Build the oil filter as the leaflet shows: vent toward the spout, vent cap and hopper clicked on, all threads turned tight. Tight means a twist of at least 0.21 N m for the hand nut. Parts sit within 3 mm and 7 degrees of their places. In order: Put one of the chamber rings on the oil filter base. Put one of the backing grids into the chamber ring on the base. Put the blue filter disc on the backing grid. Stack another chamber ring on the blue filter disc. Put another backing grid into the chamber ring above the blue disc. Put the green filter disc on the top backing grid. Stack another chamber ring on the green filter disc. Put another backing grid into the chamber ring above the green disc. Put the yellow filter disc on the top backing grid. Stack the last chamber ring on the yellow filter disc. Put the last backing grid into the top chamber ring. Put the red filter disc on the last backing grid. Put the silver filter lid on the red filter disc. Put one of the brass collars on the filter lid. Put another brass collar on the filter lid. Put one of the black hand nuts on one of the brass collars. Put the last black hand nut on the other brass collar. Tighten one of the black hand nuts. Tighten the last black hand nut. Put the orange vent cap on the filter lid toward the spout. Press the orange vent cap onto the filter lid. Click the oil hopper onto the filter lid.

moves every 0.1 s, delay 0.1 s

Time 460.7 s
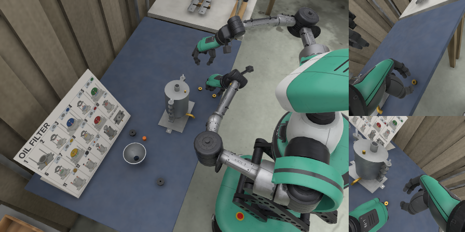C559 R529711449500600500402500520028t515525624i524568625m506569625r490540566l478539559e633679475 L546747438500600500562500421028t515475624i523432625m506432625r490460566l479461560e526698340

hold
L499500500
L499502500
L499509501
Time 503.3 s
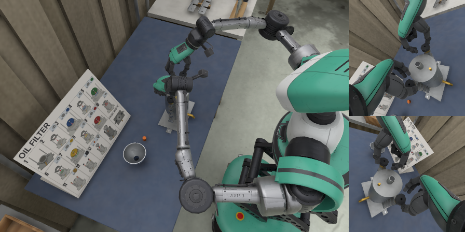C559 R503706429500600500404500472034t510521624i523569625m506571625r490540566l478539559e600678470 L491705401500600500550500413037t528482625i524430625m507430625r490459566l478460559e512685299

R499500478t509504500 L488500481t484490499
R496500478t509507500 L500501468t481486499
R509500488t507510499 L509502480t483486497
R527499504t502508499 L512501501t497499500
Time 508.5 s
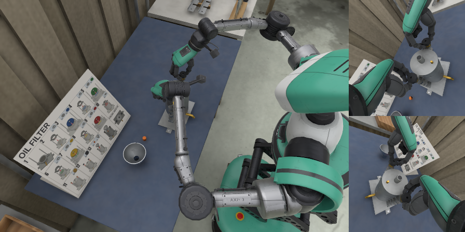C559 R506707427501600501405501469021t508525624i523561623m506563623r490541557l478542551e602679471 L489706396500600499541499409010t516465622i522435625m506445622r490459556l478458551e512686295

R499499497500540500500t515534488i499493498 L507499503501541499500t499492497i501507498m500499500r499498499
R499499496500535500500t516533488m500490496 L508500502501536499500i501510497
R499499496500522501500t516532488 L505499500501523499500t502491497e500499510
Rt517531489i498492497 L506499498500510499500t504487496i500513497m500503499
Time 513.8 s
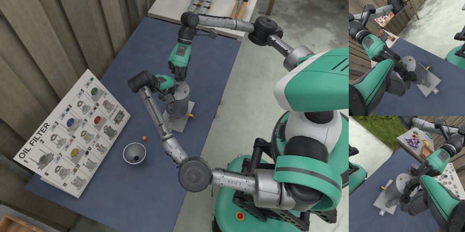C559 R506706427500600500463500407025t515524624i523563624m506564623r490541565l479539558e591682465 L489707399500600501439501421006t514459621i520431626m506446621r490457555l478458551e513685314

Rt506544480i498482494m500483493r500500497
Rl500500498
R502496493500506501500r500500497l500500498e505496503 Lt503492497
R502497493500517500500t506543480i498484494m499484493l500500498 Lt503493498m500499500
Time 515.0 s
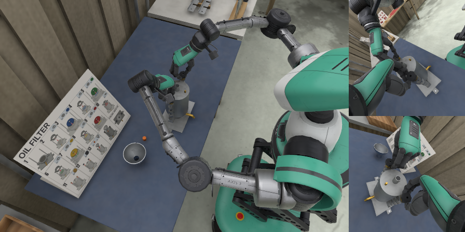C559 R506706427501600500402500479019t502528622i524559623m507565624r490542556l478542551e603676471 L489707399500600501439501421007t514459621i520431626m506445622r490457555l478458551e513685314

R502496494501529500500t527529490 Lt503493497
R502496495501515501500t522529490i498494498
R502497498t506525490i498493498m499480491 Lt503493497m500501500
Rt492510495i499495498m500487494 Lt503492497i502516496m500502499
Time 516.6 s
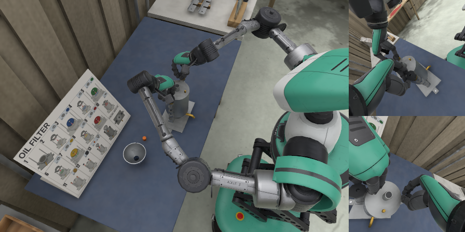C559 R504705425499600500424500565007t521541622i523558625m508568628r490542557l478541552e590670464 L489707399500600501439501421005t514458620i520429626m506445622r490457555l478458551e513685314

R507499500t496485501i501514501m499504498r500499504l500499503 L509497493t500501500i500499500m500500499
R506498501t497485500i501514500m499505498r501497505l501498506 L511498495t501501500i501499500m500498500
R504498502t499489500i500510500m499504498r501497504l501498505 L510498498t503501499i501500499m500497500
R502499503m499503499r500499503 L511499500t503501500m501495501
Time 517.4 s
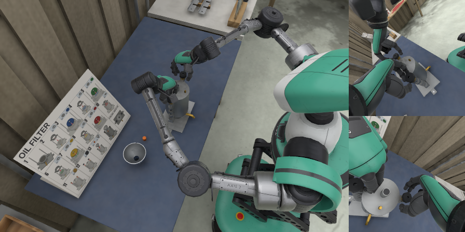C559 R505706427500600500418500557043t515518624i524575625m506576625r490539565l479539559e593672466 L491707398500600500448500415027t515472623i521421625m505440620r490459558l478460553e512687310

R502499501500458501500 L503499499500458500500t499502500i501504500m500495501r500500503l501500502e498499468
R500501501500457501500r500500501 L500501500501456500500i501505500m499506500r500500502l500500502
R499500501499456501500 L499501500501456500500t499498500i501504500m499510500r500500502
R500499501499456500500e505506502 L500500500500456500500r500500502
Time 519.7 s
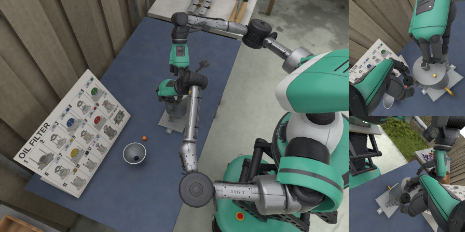C559 R506706427500600500502500400043t515518624i524575625m506576625r490540566l479539559e582680459 L493707398500600500585500447042t515481624i524424626m506425625r490460566l478461560e511681302

hold
hold
Rt500501500i500499500m500499500 Li500502500m500502500
Rt500507500i500493500m500493500 Lt500494500i500508500m500507500
Rt500511500i500488500m500488500 Lt500489500i500512500m500512500
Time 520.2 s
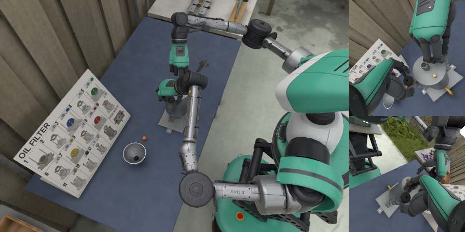C559 R506706427500600500502500400042t515518624i524575625m506575625r490540566l479539559e582680459 L493706398500600500585500447041t515481624i524425626m506426625r490460566l478461560e511681302

Rt500511500i500488500m500488500 Lt500489500i500511500m500511500
Rt500506500i500495500m500495500 Lt500492501i500506500m500505500
Rt501503499i499498499m500498499 Lt501490497i499507498m500506497r500500499l501499499
Rt502522493i498490496m499490495r500501498l500501499 Lt503472489i497515494m499514493r500500497l501500497
Rt504537484i497482493m499482491r500500497l500500497 Lt504463483i497520492m499519490
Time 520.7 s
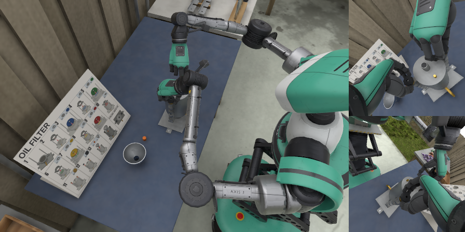C559 R506706427500600500502500400026t515525625i524565626m507566626r490540566l479539559e582680459 L493706398500600500585500447025t515474625i524434626m507434626r490460566l479461560e511681302

R500499500t506543479i497478492m499479490l501500497 Lt504464484r500500497l501500497
Ri497479492m499479490r500500497l501500497 Lt505462482i497520492m499519491r500500497l501500497
R501498500t506542479i496478491m499478489r500500497l501501498 L501498500500501500500t505464483i496519493m499518492
R501498500500511500500t505540481i496479492m499479490r500500497l500500498 L501498500500511500500t504466485i496518493m499517492r500500497l500500498
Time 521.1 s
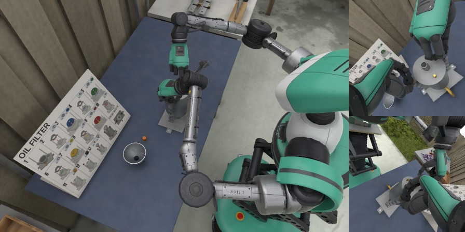C559 R506706428500600500502500400021t515528624i525563625m507565625r490540563l479539556e582680459 L493707398500600500585500447021t515472624i525436625m506435625r490460562l479461556e511681302

R501498500501524500500t504536484i496481493m499481492r500500497l500500498 L501498500501524500500t504469487i496517494m500515493r500499497l500500498
R501498501501533500500t504534486i496484494m496482493l500500498 L501498500501533500500t502471488i497516494m501514494l500500498
R501498501500535500500t507529489i495487496m496484494r500501497l500501498e530497518 L501498501500536500500t499472489m501513495r500499498l500499498
R500498500499525500500t510525492i496488496m498486495l500501498 L502498501500525500500t496473490i497516495m501512495r500499498
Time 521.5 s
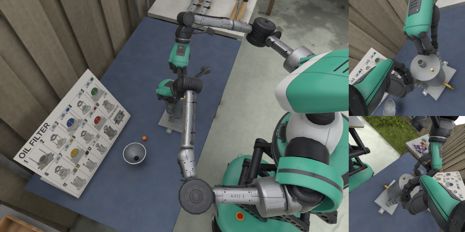C559 R506706428500600501473501404021t510528623i526563625m508565625r491540559l479540554e589681464 L493706398500600500566500425021t520472624i524435625m504436625r490460559l479461553e511684297

R500498500499511500500t513522494i497489497m500488495 L501498500501511500500t494474490i497515495
Rt514520494i497490497r499501499l500501499 Lt492475490i498514495m501510495r500499499l500499499
Rt515519495i498491497m499489496 Lr500499499
Rt515518495m499490496r499501499l500501499 Lt491475491m501510496l500499499
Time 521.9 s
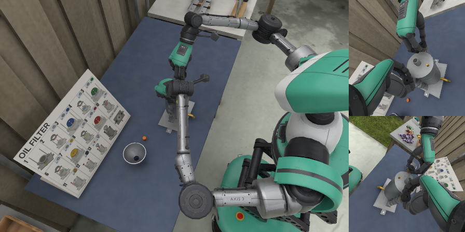C559 R506706428500600499453500412021t508528623i524563625m507565625r490541557l479541552e594680467 L493706398500600500547500412020t522471624i523436625m505437624r490459557l479460552e512685296

Rt516519494m499489495r500501499 Lt490475491r499499499l500499499
R501498500t516521493i497490496 L502498500t489475490
L503498500
Rt516524492i497487496m499488495r500501500 Lt488475490i498513496r500499500
Rt516527490i497486495m499486494 Lt488474489
Rt517528490i497485495
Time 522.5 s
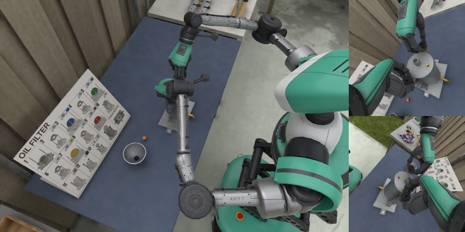C559 R506707428500600499453500412021t510528624i524564625m506564625r490542556l478542551e594680467 L493706398500600500548500412020t521472624i524436625m506437625r490457556l478458551e512685296

hold
R502498500501507500500t517527490 L501498500500507500500
R502498500501521500500 L501497499500521500500t488474489
R502498500501533500500t518526490m499487494 L501497499500532500500
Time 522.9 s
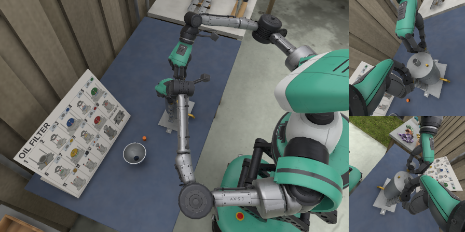C559 R506707428500600500450500413021t510528624i525564625m506564625r490543556l478542551e594680467 L493706398500600500545500411021t520472624i524436625m506436625r490457556l478458551e512685296

R502498500500536500500 L501497500500536500500t487474489
R503498499500530500500t520524492m500490496 L501497500500530500500e500500509
R504497497500517500500 L501497499500517500500
R504497496t519521493i496483494m500495498
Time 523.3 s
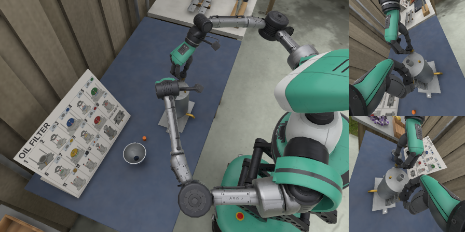C559 R505707429500600500418500443017t508531623i525565626m506560623r490543556l478542551e602679470 L493706398500600500502500400021t520473624i524437625m506437625r490457556l478458551e512687298

Rt518519494i496484495
Rt518517494i496485495m499495498
Rt517516495i497485495m500496499 L501497499500507500500
Rm500496499 L500497499500521500500
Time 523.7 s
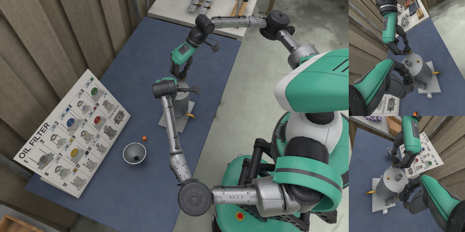C559 R505707429499600500415500447017t508531623i523565626m506560623r490543556l478542551e603679471 L493706398500600500498500400021t520473624i524437625m506437625r490457556l478458551e512687298

L500497499500533500500t486474489i499511496
Rt517516495 L500497499500536500500
L500496500501530500500
L500496500501517501500t485473489
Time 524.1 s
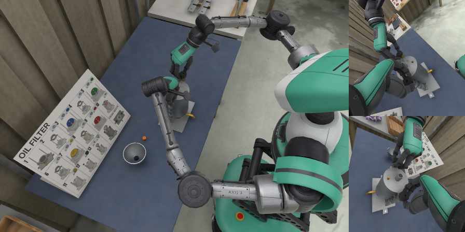C559 R505707429499600500415500447017t508531623i523565626m506561624r490543556l478542551e603679471 L494707398501600500461500408020t521472624i524438625m505436625r490457556l478458551e512687305

L500496500500507501500m501512495
hold
hold
R504497495t511510498i499491497m500498499 Lt493484495i499506498m501507497
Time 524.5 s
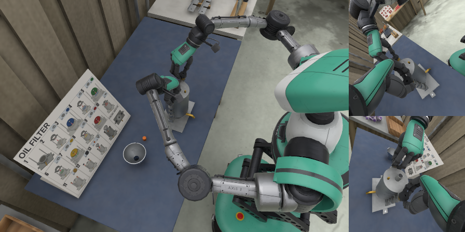C559 R505707429499600500415500447017t508530623i523565626m506560624r490543556l478542551e603679471 L494707398500600500448500414019t523471623i525438624m505436625r490457556l478458551e512687309

Rt502502500i500498500m500499500 Lt498497500i500501500m500501500
Rt500499500i500501500m500501500 L499495500t500501500i500499500m499500500
R504497496t501499500i500502500m500501500 Lt499501500i500498500m499499500
R503497497t502499500i499502500m500501500 Lt498501500i500497500m500498500
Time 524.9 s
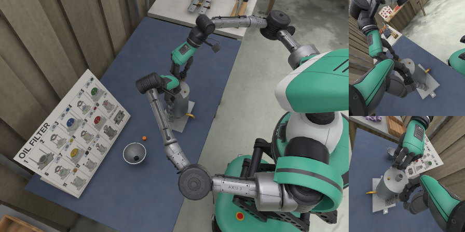C559 R506706428500600500415500448022t506528623i524567626m506563625r490543556l478542551e603678471 L494706398500600500447500415023t525474624i525437625m505435626r490457556l478458551e512687309

Rt501498500i500502500m500501499 L500497499t498501500i500497500m500498500
Rt503493500i500506499m500507499r500499502l500499502 L500488499t495507500i500492501m500493500r500502502l500501502
R501499499t506489501i500507500m501512500r500497504l500499503 L500477499t492509500i499491501m501492500r500503504l500501503
Rt506492501m501511501r500498506l501497504 L496464496500497500500t493507500r500502507l501502506
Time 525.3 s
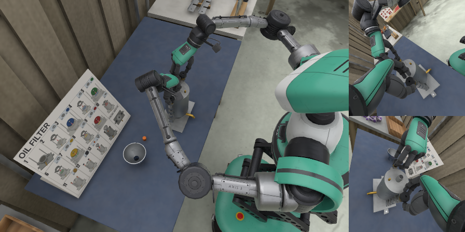C559 R506706428500600500415500448031t509524623i523571625m506568624r490542557l478541552e603678471 L493702398500600500447500415032t522478624i525431625m505430625r490458557l478459551e512685310

R501497500m501505501r500499504l501499505 L489455491500492500500t495502500i499496500l501500504e499473501
R500488500t502500500 L477455482500485500500r500500503l500500502e499472491
R499477498500501500500i501500499m500499500r500500502l500500503 L467461473500478500500r500500502l500500502
R493466491500505500500t501501500r500500502e487484494 L459469467500473500500r500500502
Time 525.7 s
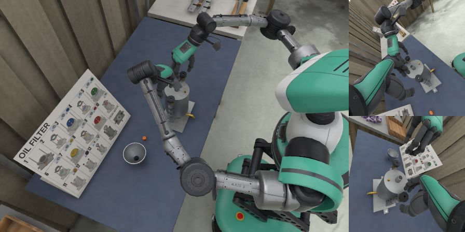C559 R506702428500600500415500448043t514518624i523575626m507576625r490540562l479540557e602678471 L486685393500600500461500408042t516482624i524425626m506425626r490459563l478460556e512675309

R485461482500511500500r500500502l500500502e481478490 L456477466500472500500r500500502
R474470469500519499500r500500502 L459484467500473501500r500500502l500500502
R464485459500526499500r500500502 L464488471500476501500t499500500
R459499454500529500500 L472491479500482500500l501500501
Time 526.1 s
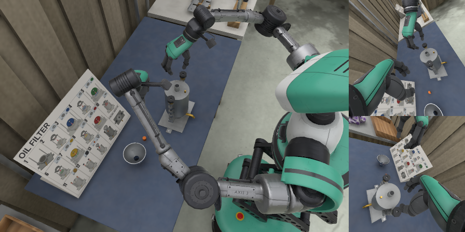C559 R498689418501600500406501467042t514519624i524575625m507575625r490540565l478539559e594670466 L469675379500600500501500400042t516482624i524425625m506425626r490460565l478460558e512669300

R459508453500530500500e457484463 L481494486500488500500l501501501
R462520456500528500500e459490460 L491497493499494501500
R466532460501525501500e463498460
R471543466501522501500e467508462
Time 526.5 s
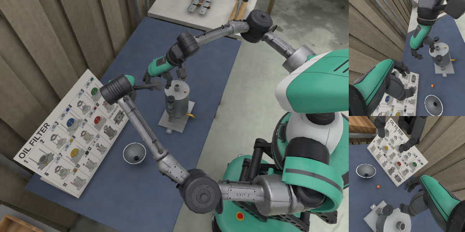C559 R481694399501600500400501508042t514519624i524575625m507575625r490540566l478540559e575663451 L462673373500600500516500401042t515482624i524425625m506425626r490460566l479461560e512667298

R474549470500520501500e471513463
R477553473500518500500e476516464
R479556476500516500500
R481558478501514500500
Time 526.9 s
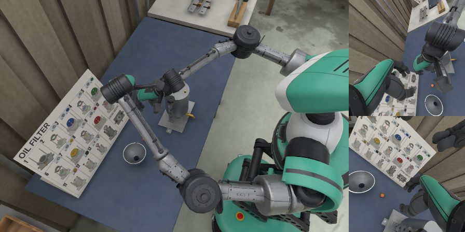C559 R470715387501600500406501535042t514519624i524575625m507575625r490540566l478540559e562668434 L462673373500600500516500401042t515482624i524425625m506425626r490460566l479461560e512667298

R484558481501512501500
R488555485500510501500e489536469
R491550490500508500500e494540473
R496540494e498531482
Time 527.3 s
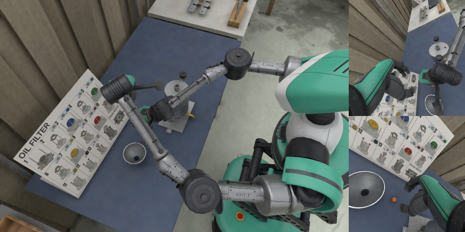C559 R464738379500600500414500550042t514519624i524575625m507575625r490540566l478540559e556681419 L462673373500600500516500401042t515482624i524425625m506425626r490460566l479461560e512667298

R499528498
R500513500500501501500
R501505500
hold
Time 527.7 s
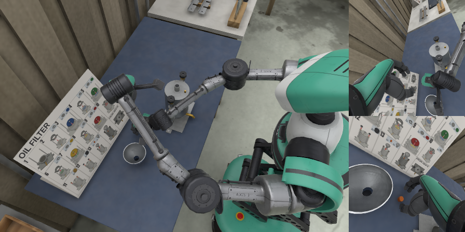C559 R463747378500600500415500553042t514519624i524575625m507575625r490540566l478540559e555689414 L462673373500600500516500401042t515482624i524425625m506425626r490460566l479461560e513667298

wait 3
L500500500
hold
hold
L500500500
hold
hold
R500508500t501504500i500496500m500495500
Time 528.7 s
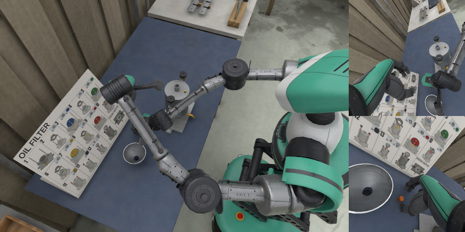C559 R463747378500600500415500553042t514519624i524575625m507575625r490540566l478540559e555690414 L461674373500600500516500401042t515482624i524425625m506425626r490460566l479461560e512667298

R500516500
R501516499t500504500m500495500e501513497
R501511499t500504500i500496500m500496500e502512498
R501506500i499499500m500498499e501507499
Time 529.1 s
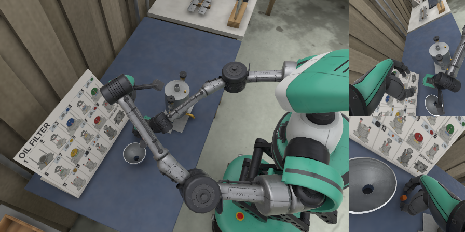C559 R463753378500600500415500553033t515523624i524571625m507570625r490540566l478540559e555693413 L461674373500600500516500401042t515482624i524425625m506425626r490460566l479461560e512667298

Rt501515497i499493499m499493498r500500498l501500499
Rt500499500i500501500m499500500r500500501l500499500
Rt501509498i500495499m500495499r500500499l500500499
Rt500494501i500501501m501503501r500500501l500500501
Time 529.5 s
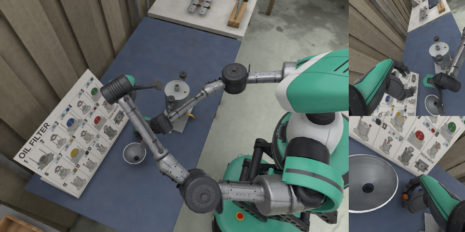C559 R463754378500600500415500553022t515530623i523568625m506566624r490540565l479539559e556695413 L461674373500600500516500401042t515482624i524425625m506425626r490460566l479461560e512667298

Rt500499501i500500501m501499501 Lt500503500i500497500m500497500
R500500500t499500501i500498501m500497501 Lt500508500i500492500m500491500
Ri500496500 Lt500513500i500487500m500486500
Rt500504500i500495500m500495500 Lt500517500i500483500m500483500
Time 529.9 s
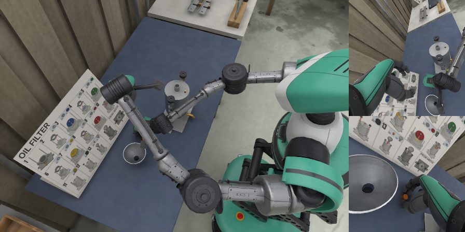C559 R463754378500600500415500553021t515529624i523566626m506564625r490540566l479539560e556695413 L461674373500600500516500401052t515486624i524420626m506420626r490460566l479461560e512667298

Rt500503500i500495500m500495500 Lt500518500i500482500m500483500
R500500500t500503500i500495500m500495500 Lt500518499i500486500m500482500
Rt500503500i500495500m500496500 Li500492499
Rt500501499i500499499m500499499 Li500494499
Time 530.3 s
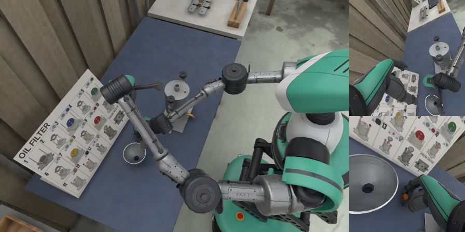C559 R463754378500600500415500553012t515532624i523560626m506559626r490540566l479539560e556695413 L461674373500600500516500401096t515509624i524398626m506397626r490460566l479461560e512667298

Rt501507498i500498499m500497498r500500499l500500499
Rt501512496i499496498m499495497r500500497l500500497
R501497500t501513496i499495498m499494497l501500497
R501486500t500508498i499496499m500495498r500500497
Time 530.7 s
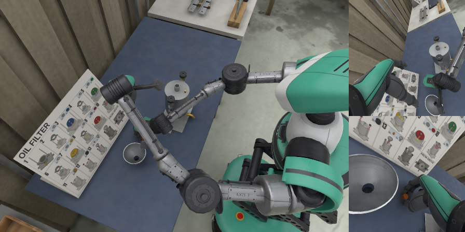C559 R463754378500600500415500553010t516534623i523559625m506559625r490540564l479539558e556695413 L461674373500600500516500401096t515512623i524394624m506394626r490460566l479461560e512667298

R501471501500498500500t500507498r500500497l501501498
R504457503500494500500l500500498
R508447506500489500500r500500497l500500498
R513442509500484500500t500508498r500500497l500500498e507474535
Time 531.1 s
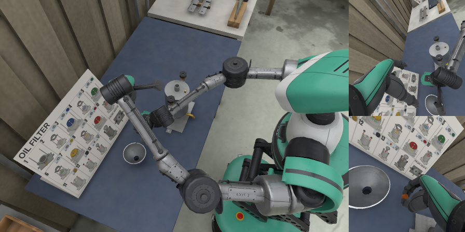C559 R464740379500600500412500548010t516534624i523558625m507559625r490540561l479540555e556690417 L461674373500600500516500401096t515512623i524394624m506394626r490460566l479461560e512667298

R516441511500481500500t500510497m499494498l500501498e511473537
R518441512500478500500t500511496i499495498r500501497l500501498e515477537
R520442513500475500500t500512496m499493497l500501498e517481535 L500501500500499500500
R522445515499473500500i499494498e518484533 L499511496500495500500
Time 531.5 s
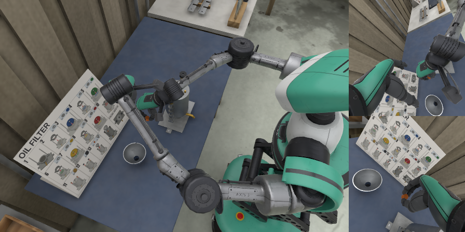C559 R471716384499600501402499521009t515534623i523558625m506559625r490541558l479541553e560680432 L461674373500600500516500401096t515512623i524394624m506394626r490460566l479461560e513667298

R523449516499472500500r499501499l500501499e519486530 L498523491500491500500
R524457516500471499500 L497538485500486500500
R524464515500470500500 L495548481500482500500
R524474516499471500500r500502499 L495555480501480500500e507526460
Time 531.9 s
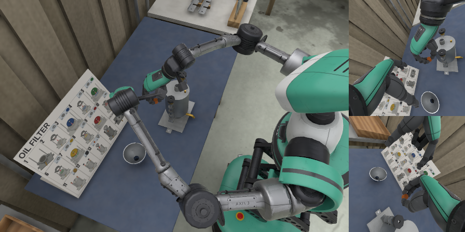C559 R481696390500600501402500480009t515534623i523558625m506559625r490542556l478542551e568674445 L460686369500600499532500405096t515512623i524394624m506394626r490460566l479461560e512674290

R524482517499471500500 L495558480501479500500
R524489516500470499500 L495559479500478499500
R524494516500470499500 L495558479500478499500
R523499516499471500500 L495553481500481500500
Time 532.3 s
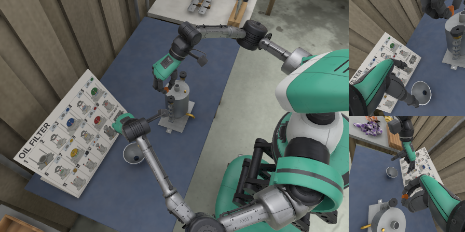C559 R491689397499600501420500441009t515534623i523558625m506559625r490543556l478542551e574676453 L458711360500600500560500420096t515512623i524394624m506394626r490460566l479461560e516685274

R524502517499471500500 L496547485500485500500
R525505516500471499500 L498535491500491500500
R524508516500471499500e507507506 L499524496500496500500e503504495
R522517515499472500500 L500511498
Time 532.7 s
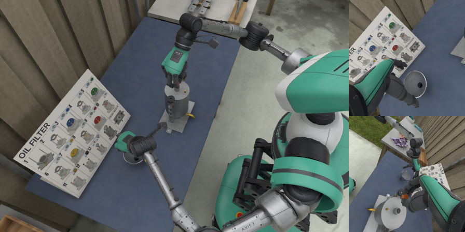C559 R501690404499600501451500413009t515534623i523558625m506559625r490543556l478542551e578680457 L456729354500600500574500433096t515512623i524394624m506394626r490460566l479461560e520692267

R520525514499475500500 L500503499
R513527509500484499500
R506523504500493499500
R502513501t499509498i500496499m500494498
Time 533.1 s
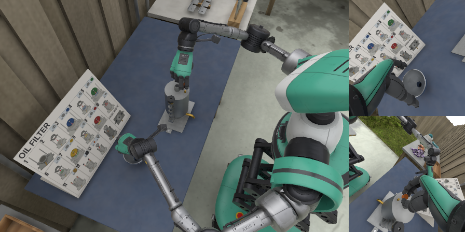C559 R508700409499600500479500402009t515534623i523558625m506559625r490543556l478542551e582686459 L456731354500600500574500433096t515512623i524394624m506394626r490460566l479461560e520692266

R501504500t499507498i500497499m500495498
hold
hold
R500500500
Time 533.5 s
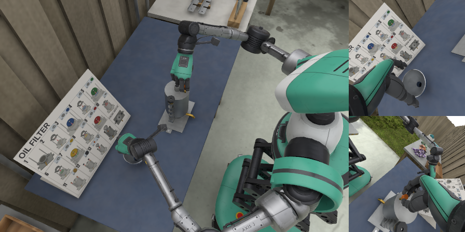C559 R508702409500600500479500402009t514534624i524557625m506559625r490543556l478542551e582687459 L456731354500600500574500433096t515512623i524394624m506394626r490460566l479461560e520692266

hold
hold
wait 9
R501503500501500501500
R502507500501500502500
